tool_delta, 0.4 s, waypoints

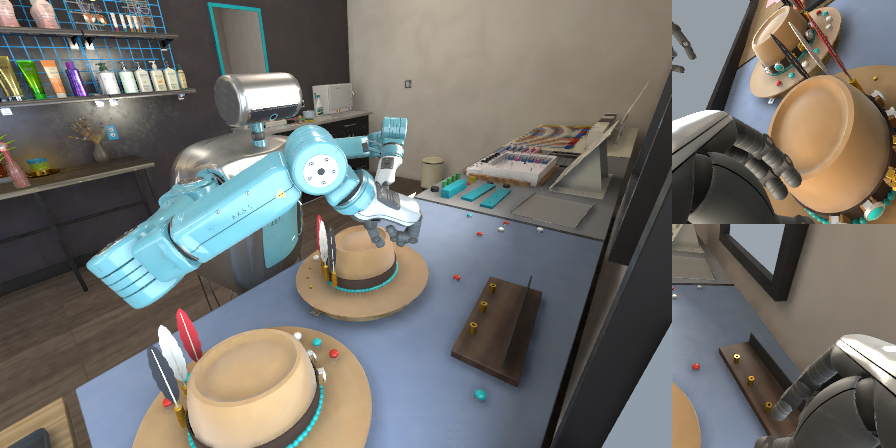R 79 257 453, 2 91 42, 100 0 -6, 9, tips 16 30 124, 16 64 125, 7 44 74. L 116 338 801, 0 100 0, 26 0 96, 25, tips 15 -27 125, 24 -67 125, 6 -67 125. Base. Camera 1320, -3 44 90, 100 6 0

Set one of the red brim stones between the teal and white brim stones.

R500500500500500500501t500501500i500500500m500500500 L404565540500500448501t500500500i500500500m499500500 B500500500
